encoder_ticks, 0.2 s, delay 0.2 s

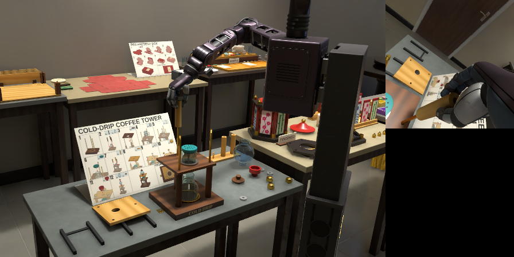R joints 105 42 -115 119 68 -39 39, 460 -38 373, 1 0 -100, 64 77 1, 15, tips 13 24 105, 20 51 105, 5 54 105, -8 34 51, -17 32 46. Torso joints 792. Base. Camera -187 1229 777, 40 -86 -33, -90 -43 3
3237,2527,736,3407,2825,1602,2487,15,13,24,105,20,51,105,5,54,105,-8,34,51,-17,32,46,792,0,0,2048

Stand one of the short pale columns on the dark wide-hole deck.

3193,2514,735,3405,2744,1593,2530,2,13,31,103,19,48,104,5,51,103,-8,34,54,-18,32,50,792,0,0,2048
